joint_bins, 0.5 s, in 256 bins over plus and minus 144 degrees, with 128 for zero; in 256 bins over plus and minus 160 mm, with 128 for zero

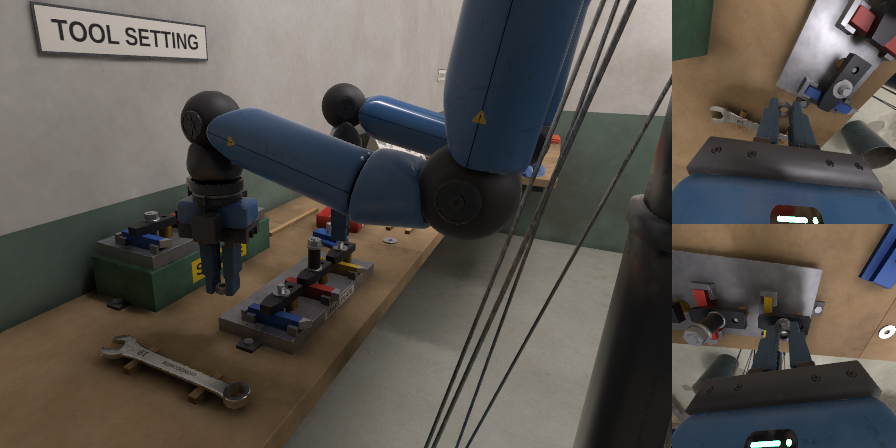R joints -30 -2 108 0 -106 -166, 372 -45 94, 0 0 -100, 28 -96 0, 18. L joints -1 0 104 0 -104 106, 433 211 87, 0 0 -100, -96 -27 0, 18. Torso joints 826. Base. Camera 50 645 375, 41 -85 -33, -90 -44 3

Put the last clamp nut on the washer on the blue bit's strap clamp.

128 128 128 128 128 128 28 122 123 136 128 125 162 28 128 128 128 128
